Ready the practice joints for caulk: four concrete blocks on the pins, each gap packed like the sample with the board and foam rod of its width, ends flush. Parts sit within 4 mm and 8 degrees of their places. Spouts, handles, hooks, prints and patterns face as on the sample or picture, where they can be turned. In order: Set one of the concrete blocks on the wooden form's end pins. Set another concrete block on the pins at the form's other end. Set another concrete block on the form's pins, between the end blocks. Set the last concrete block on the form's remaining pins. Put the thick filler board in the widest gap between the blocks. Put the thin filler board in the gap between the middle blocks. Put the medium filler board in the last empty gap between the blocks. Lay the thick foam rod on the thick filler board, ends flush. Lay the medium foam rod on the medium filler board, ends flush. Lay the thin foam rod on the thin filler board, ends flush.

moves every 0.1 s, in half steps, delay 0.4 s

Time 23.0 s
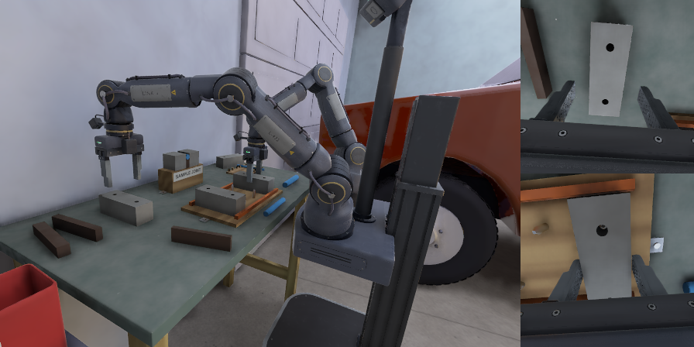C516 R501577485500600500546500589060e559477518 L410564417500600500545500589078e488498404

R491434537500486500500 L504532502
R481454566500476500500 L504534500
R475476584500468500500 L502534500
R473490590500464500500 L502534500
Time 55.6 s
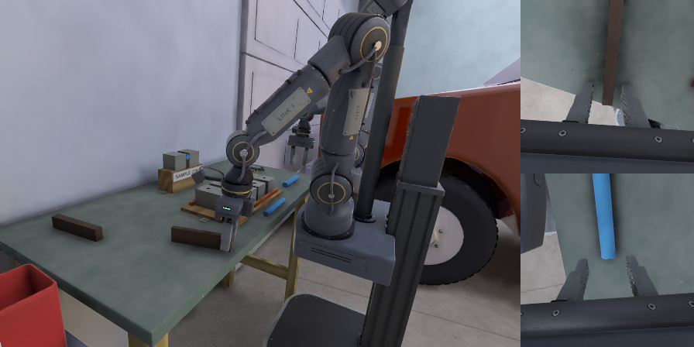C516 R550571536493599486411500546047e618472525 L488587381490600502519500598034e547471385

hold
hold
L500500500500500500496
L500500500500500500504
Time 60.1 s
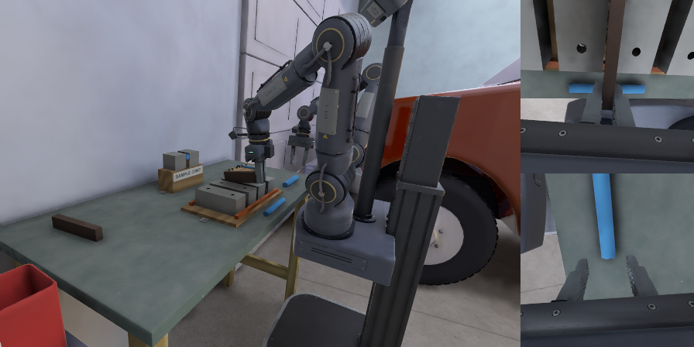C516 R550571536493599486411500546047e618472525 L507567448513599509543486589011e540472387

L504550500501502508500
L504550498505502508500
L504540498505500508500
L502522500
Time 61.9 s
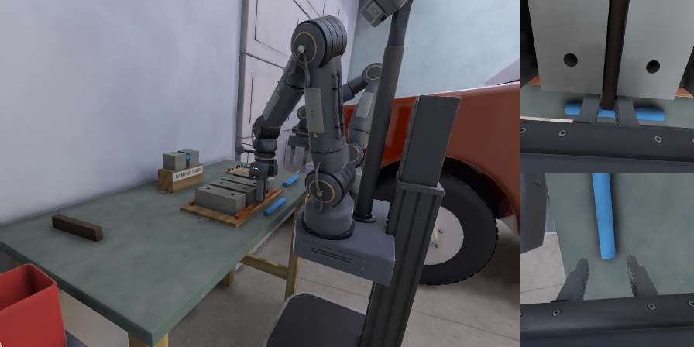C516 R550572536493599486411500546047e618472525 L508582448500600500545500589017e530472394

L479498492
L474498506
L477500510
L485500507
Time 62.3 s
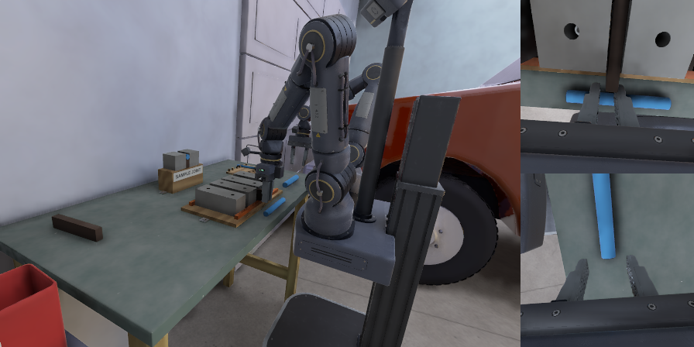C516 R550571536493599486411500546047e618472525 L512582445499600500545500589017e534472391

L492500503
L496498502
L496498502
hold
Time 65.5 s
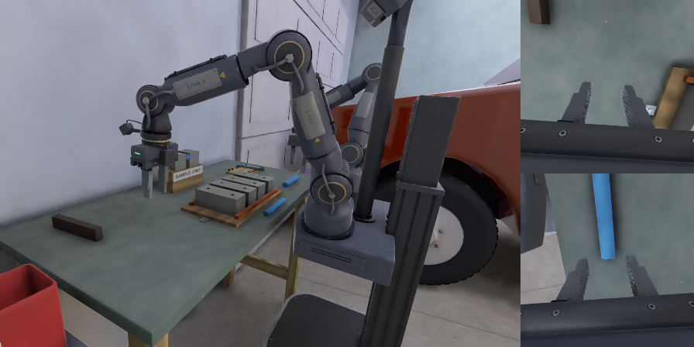C516 R550571536493599486411500546047e618472525 L436566400494600503538500592040e512480393

L456522471500498504500
L483524491
L498514498
hold
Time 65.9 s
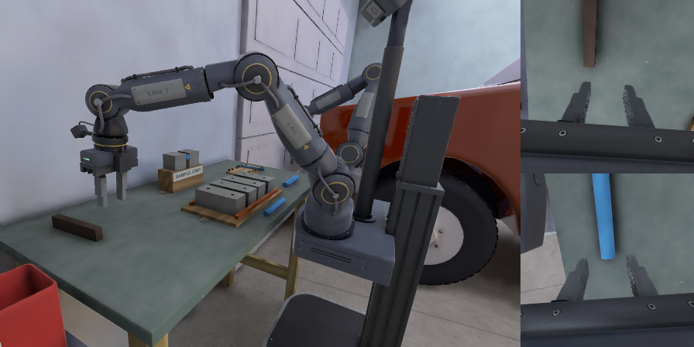C516 R550571536493599486411500546047e618472525 L415568387492600503536500593040e496492392

hold
hold
hold
hold
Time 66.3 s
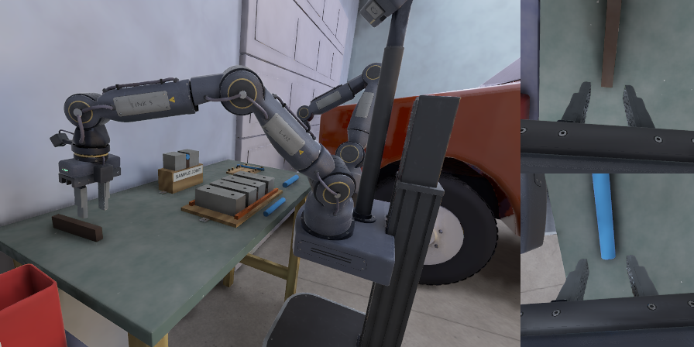C516 R550571536493599486411500546047e618472525 L409572384491600503535500594040e491498392

L504496502
hold
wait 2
L502506500
L502514500
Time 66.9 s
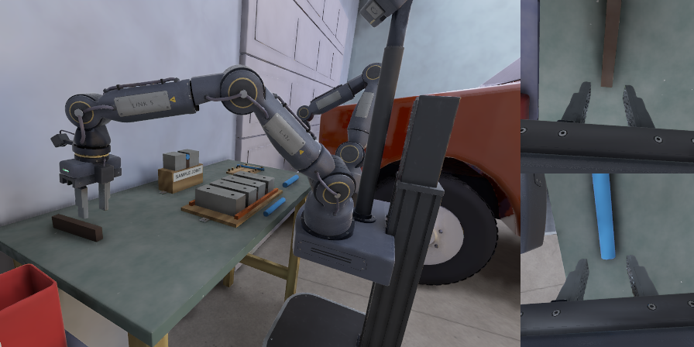C516 R550571536493599486411500546047e618472525 L409572384491600503535500594040e491498392

L504522500
L504526500
L504530500
L504534500
L502534500
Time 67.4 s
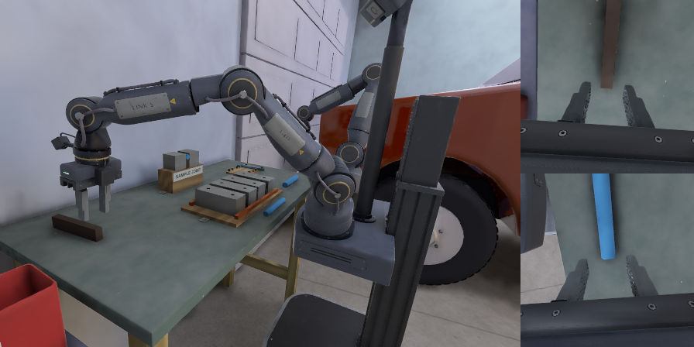C516 R550571536493599486411500546047e618472525 L409575384491600503535500594040e491498392

L502534500
L502530500
L502524500500500500471
L502512500
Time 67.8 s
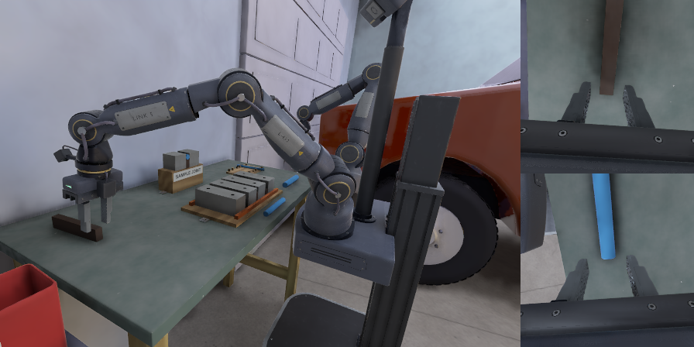C516 R550571536493599486411500546047e618472525 L410582384491600503535500594040e490499391

L502504500
hold
hold
hold
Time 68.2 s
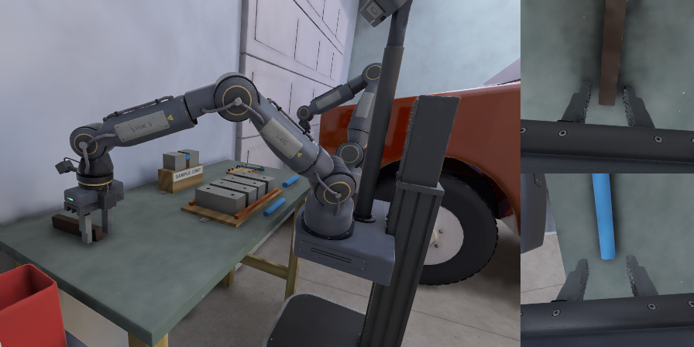C516 R550571536493599486411500546047e618472525 L410588384491600503535500594040e488501391

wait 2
L502486500
L502468500
L502440500
L504416504
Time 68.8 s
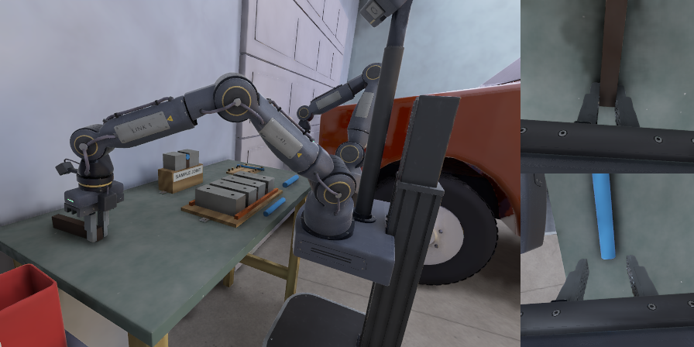C516 R550571536493599486411500546047e618472525 L410588384491600503535500594017e488502391

L525412514502502498500
L550420526502502496500
L575448540502502494500
L592472553504502494500
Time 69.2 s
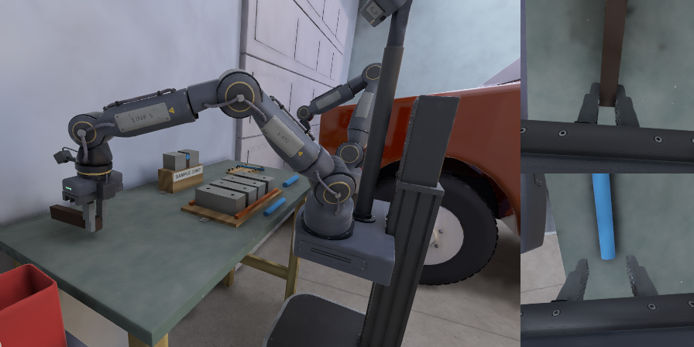C516 R550571536493599486411500546047e618472525 L410580383491600503535500594017e490500391

L599488554504504494500
L601488554503504492500
L601488554503502492500
L599490554503502492500
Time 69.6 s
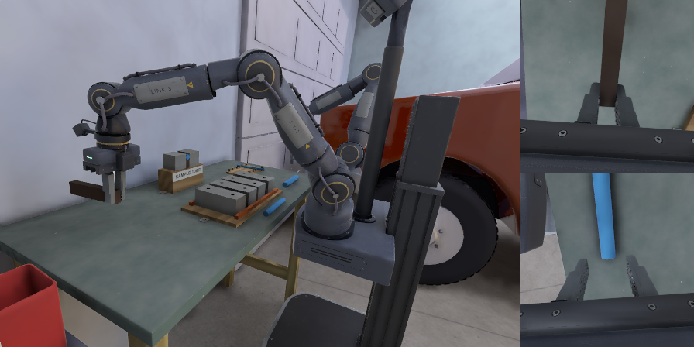C516 R550571536493599486411500546047e618472525 L422566390494600505537498593017e499489392

L601490556503504492500
L599488554503504492500
L601488554503504492500
L598488552503502492500
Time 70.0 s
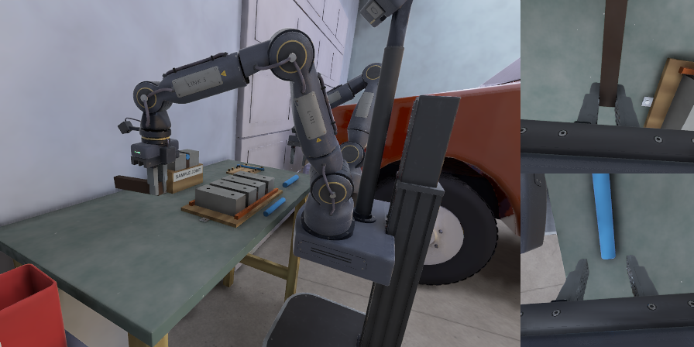C516 R550571536493599486411500546047e618472525 L443564402499600507538494592017e515478392

L601488554503502492500
L601488554503502492500
L601488556503504492500
L601488554503504492500
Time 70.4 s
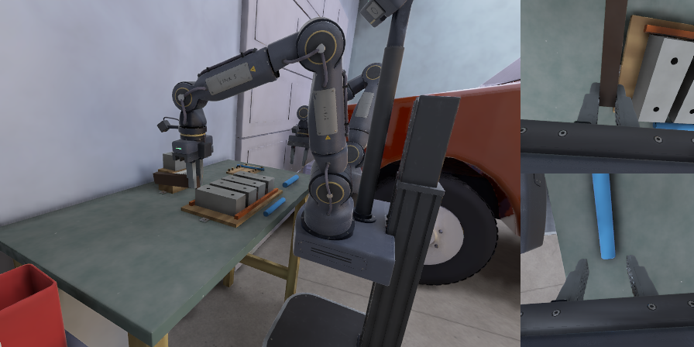C516 R550571536493599486411500546047e618472525 L465561414504600509540490591017e530473390

L592494549503502492500
L580504544503500492500
L548516528
L519522513502502498500
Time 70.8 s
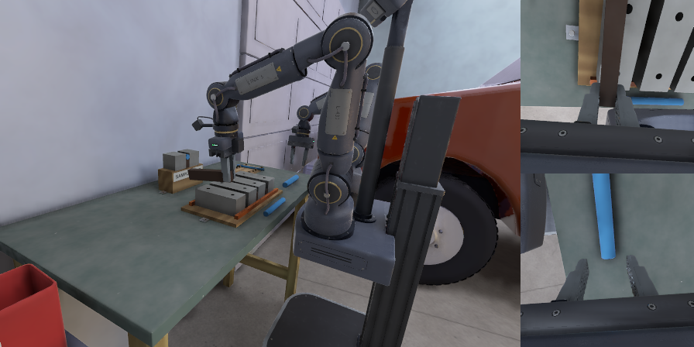C516 R550571536493599486411500546047e618472525 L486559426510599510542486590017e543472386

L504516504
hold
hold
hold
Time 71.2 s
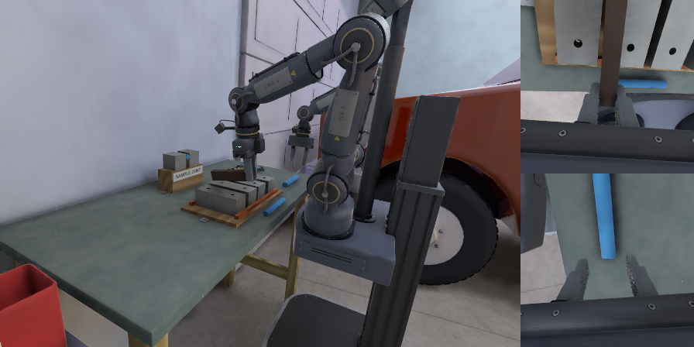C516 R550571536493599486411500546047e618472525 L500561433514598512542483589017e549472383

hold
hold
L500500498
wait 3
L502504500
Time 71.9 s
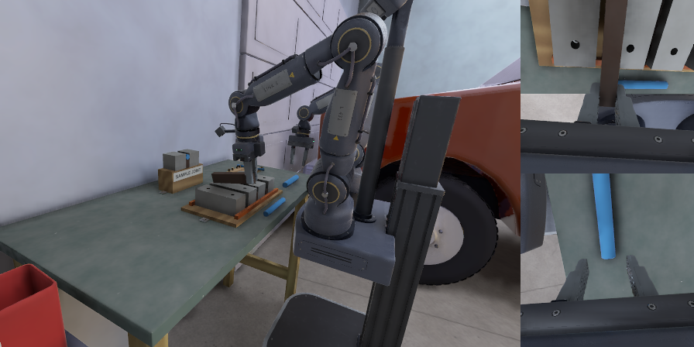C516 R550571536493599486411500546047e618472525 L500563433514598512542483589017e548472383

L502510500
L500514498
L500514498
L500510496
L500506496
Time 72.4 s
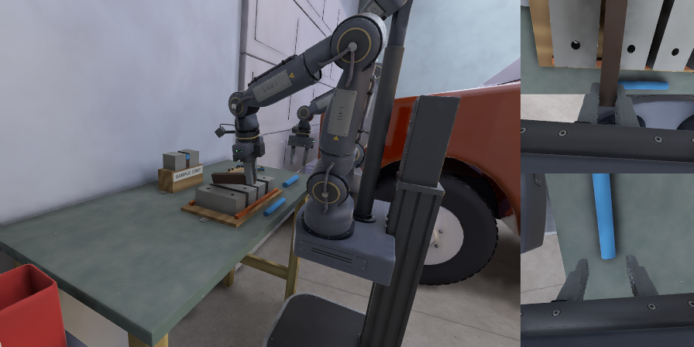C516 R550571536493599486411500546047e618472525 L500563433515598512542483589017e547472383

L500502494
L500502494
L500502496496498500500
L500504498494498502500
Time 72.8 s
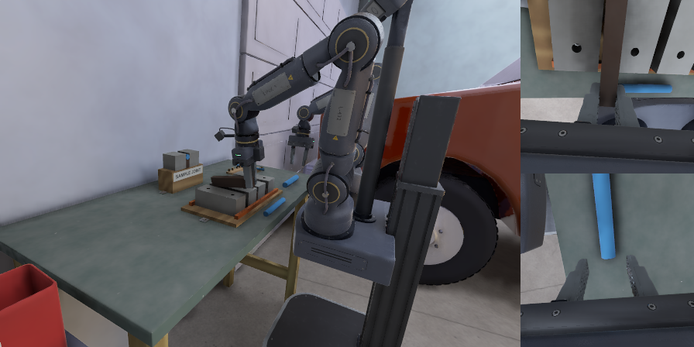C516 R550571536493599486411500546047e618472525 L499566433514598512542483589017e546472384

L500508498488500505500
L502512500483502507500
L502516500483502511500
L504524502487502513500
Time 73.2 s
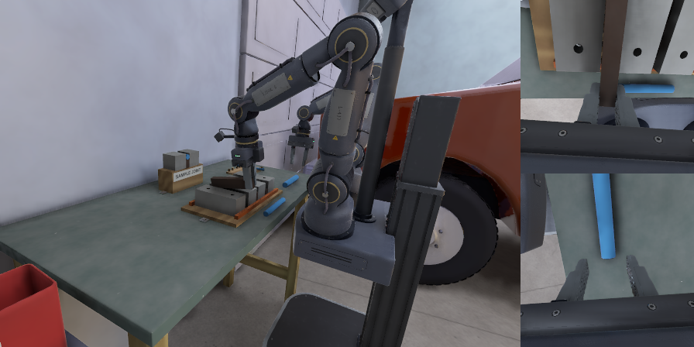C516 R550572536493599486411500546047e618472525 L499566432514598511543484589017e546472384

L504538502495502510500
L504550500501500508500
L502550498503500508500
L502540500505500508500
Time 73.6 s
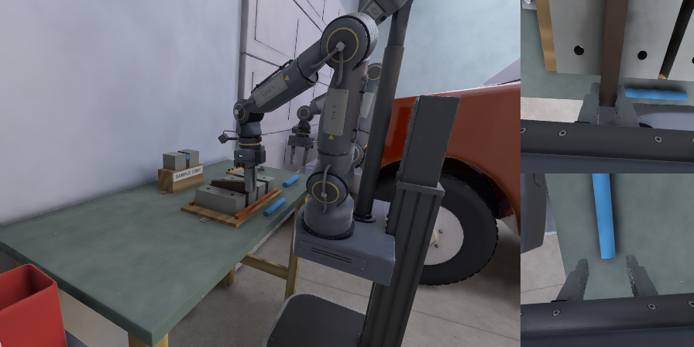C516 R550572536493599486411500546047e618472525 L499570433507600500545497589017e543472385

L502522500
L502508498502500502510
L502502498500500502506
hold
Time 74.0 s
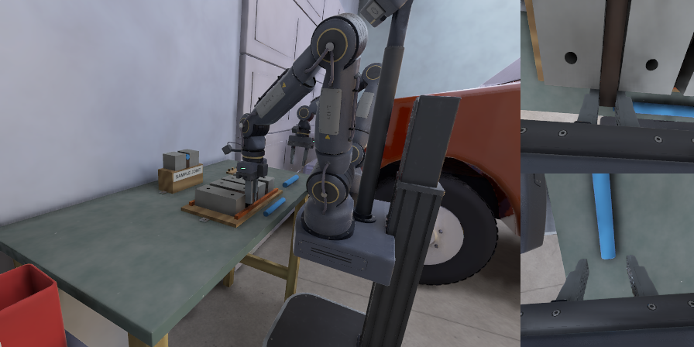C516 R550571536493599486411500546047e618472525 L500580433501600499545500589017e539472387

hold
hold
hold
hold
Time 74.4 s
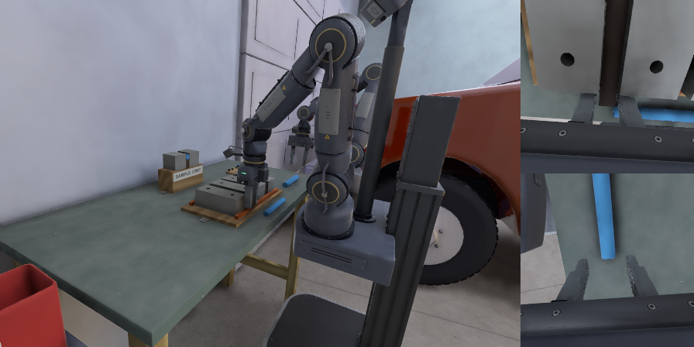C516 R550571536493599486411500546047e618472525 L500582432499600500545500589027e538472387

hold
hold
hold
L510500495
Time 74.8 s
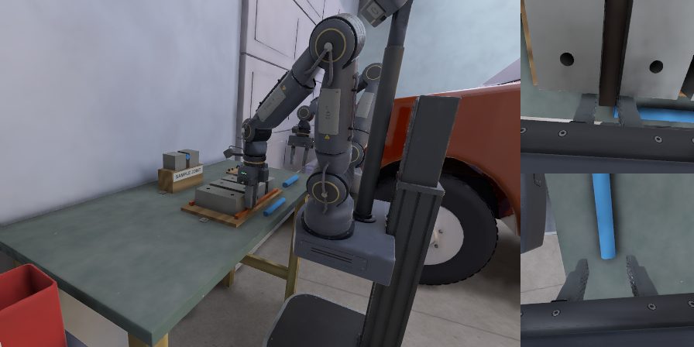C516 R550571536493599486411500546047e618472525 L500582432499600500545500589023e538472387

L517500491
L525500488
L525500486500500498500
L511500481
L492500479
L479500492
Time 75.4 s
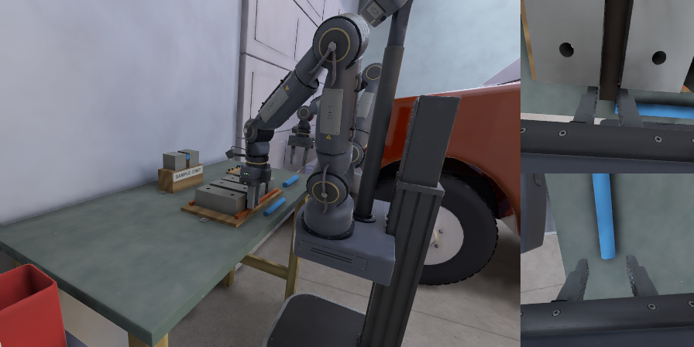C516 R550571536493599486411500546047e618472525 L502582431499600500545500589023e540472387

L474498506
L479498510
L485500507
L492500505
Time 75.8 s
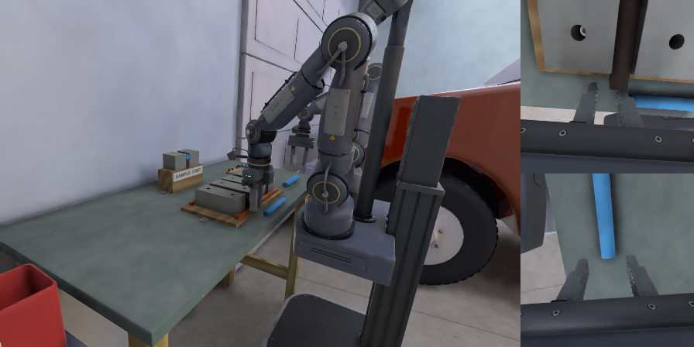C516 R550571536493599486411500546047e618472525 L503582428500600500545500589023e543472385

L494498502
hold
L498500500
L498500502
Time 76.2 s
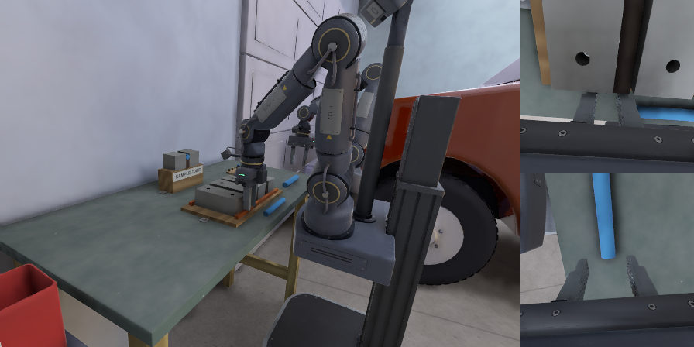C516 R550571536493599486411500546047e618472525 L499582429500600500545500589023e539472387

hold
hold
L500500500
hold
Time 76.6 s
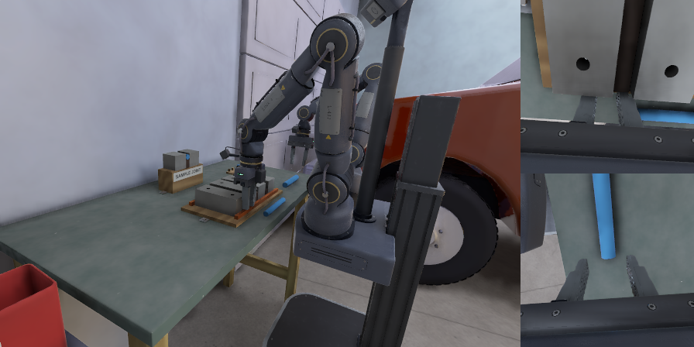C516 R550571536493599486411500546047e618472525 L498582430500600500545500589023e538472387

hold
R500508500 L502486498
R500518498 L504470498
R502526498500498500500 L508446497
R502528498 L512428495500500500511
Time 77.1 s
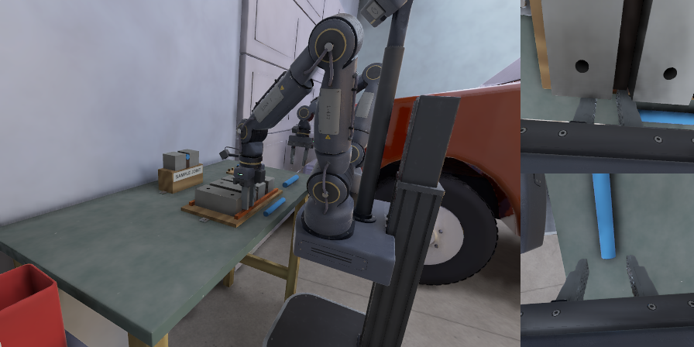C516 R550571536493599486411500546047e618472525 L497582430500600500545500589023e538472388

R500532498 L518418501500490502500
R500532498 L521426508500480502500
R500534500 L522454518500472502500
R502534500 L520484524500468502500
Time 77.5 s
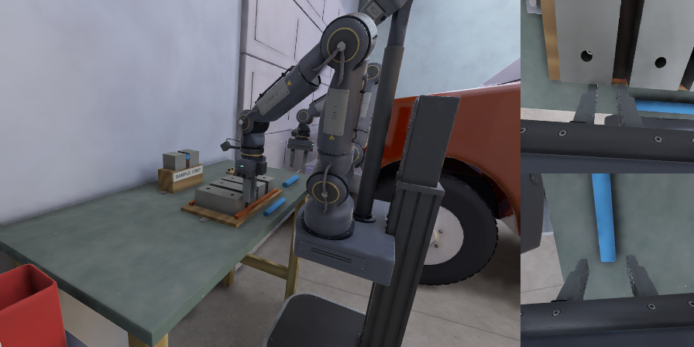C516 R550576536493599486411500545047e615472526 L498574430500600500545500589023e543472385

R502528500 L520496526498466502500
R500522500502500502472 L522498528498464502500
R500514500 L522498528500462502500
R502506500500500500500 L520500526500462502500
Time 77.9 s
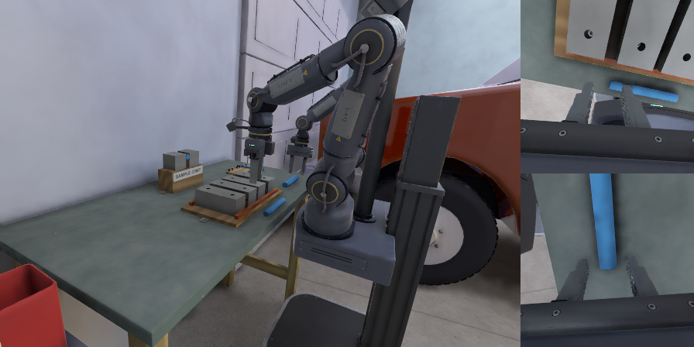C516 R550583536493599486411500545047e610472529 L503561432498600500530500595034e554473380

L522498526500462502500
L526498524500464502500
L534498519498464502500
L541498515498464502500
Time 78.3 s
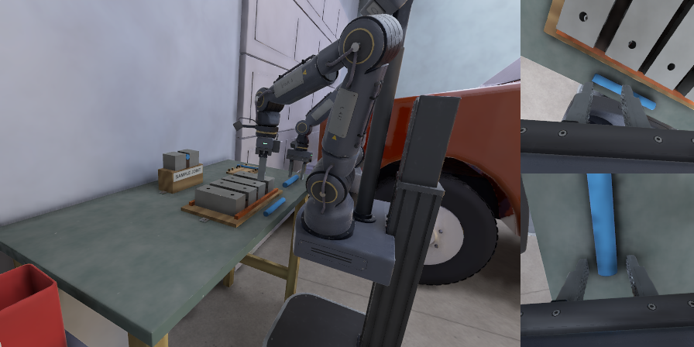C516 R550588536493599486411499545047e606472531 L507561438496600499503501600034e552473380

L551498512500464504500
L561498507500464504500
L570498500500464502500
L580496498500462502500
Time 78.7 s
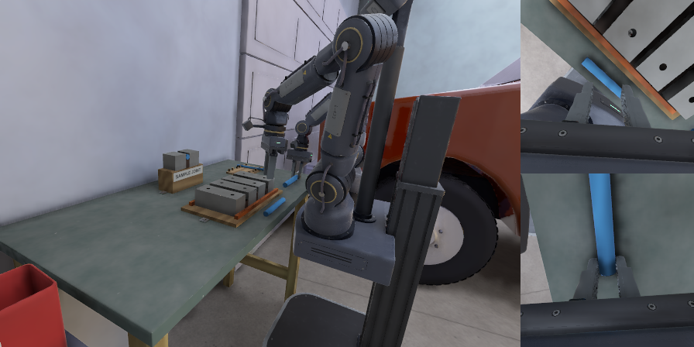C516 R550588536493599486411500545020e605472532 L513561443495600496476503597034e549473381

L586496493500464502500
L590498491500464502500
L590498491500462502500
L592498493498462500500
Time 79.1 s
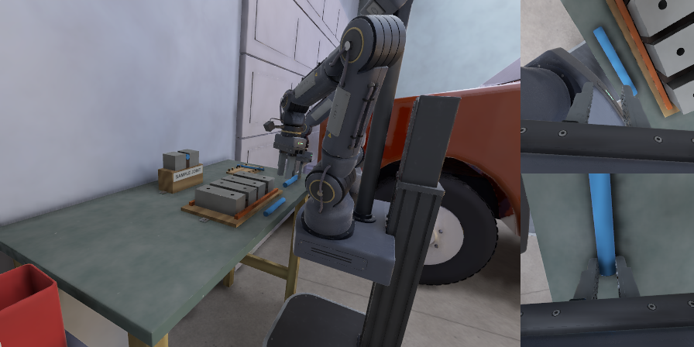C516 R550588536493599486411500545020e605472532 L527560445494600494451502587034e552474379

L590498493498464500500e504502498
L590500493498464500500
L582504494500466500500e497494510
L570512494500472500500e505492514
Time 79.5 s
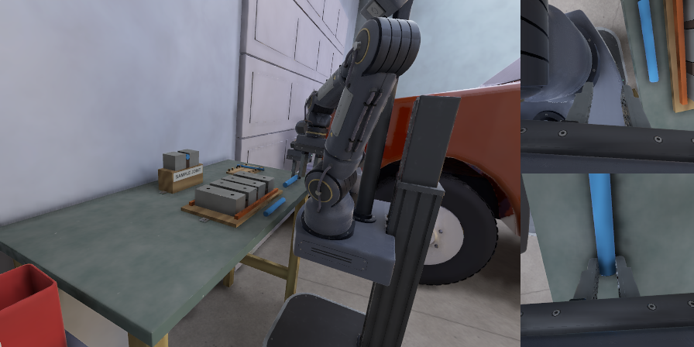C516 R550588536493599486411500545020e605472532 L546560443493599492429500570034e556476374

L544520497500482500500e511492517
L518524499e507494515
L504516502e503496510
hold
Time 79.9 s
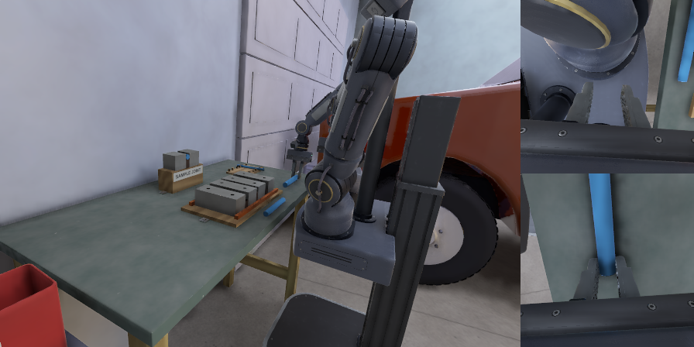C516 R550588536493599486411500545020e605472532 L564561441493599490413499550034e556475375

hold
hold
hold
hold
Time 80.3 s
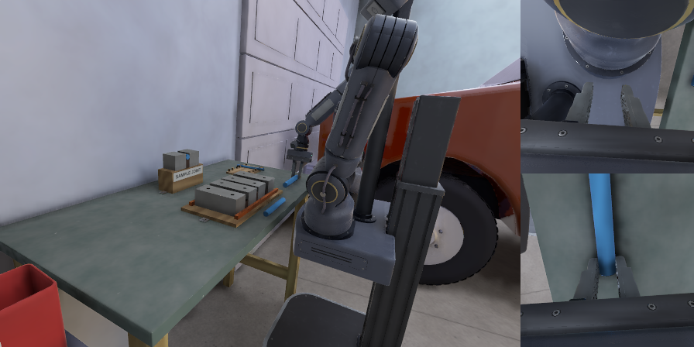C516 R550588536493599486411500545020e605472532 L568565441494599489411499545034e558474378

R498500498
hold
R498500498
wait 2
R500488498
R500472498
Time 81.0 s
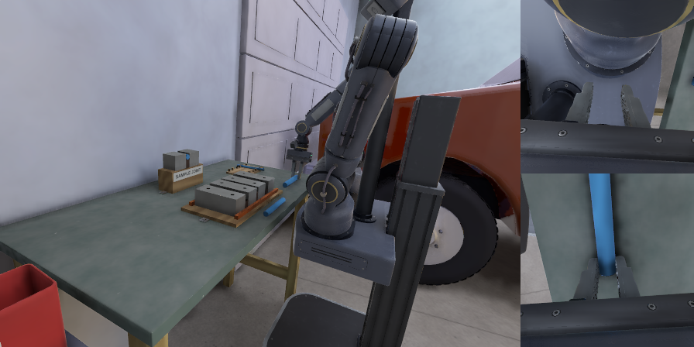C516 R550588536493599486411500545020e605472532 L568565441494599489411500545034e558474378

R500446500
R500424498500502500500
R493412487502508500500
R484420473502516500500
R475446460502526498500
